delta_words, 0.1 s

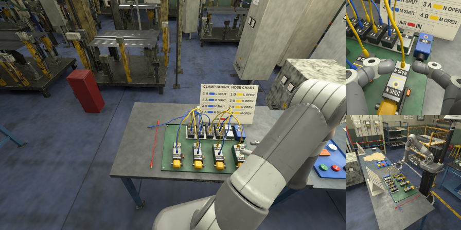R 429 737 497, -21 47 86, 97 0 24, 28, tips 0 -27 158, 30 124 157, 0 25 161, -30 124 157. Base. Head -13 45. Camera 904, 0 71 70, 100 0 0

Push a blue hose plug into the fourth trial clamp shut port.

R left 6 up 44 near 15 tipnear 6 cw 1 tipright 1 close 1t500500500i500500500m500500500r500501499 B500500500
